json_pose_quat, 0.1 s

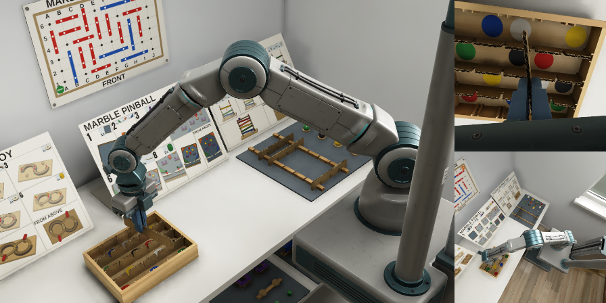R 515 405 866, -1 1 -100, 21 -98 -1, 3. Base. Camera -375 842 1741, 63 -53 -57, -67 -74 -6
{"arm": {"position": [0.515, 0.405, 0.866], "rotation": [0.004, -0.994, -0.106, 0.004], "gripper": 0.003}, "base": [0.000, 0.000, 0.000]}

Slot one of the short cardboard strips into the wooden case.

{"arm": {"position": [0.520, 0.457, 0.862], "rotation": [0.004, -0.999, -0.046, 0.004], "gripper": 0.000}}
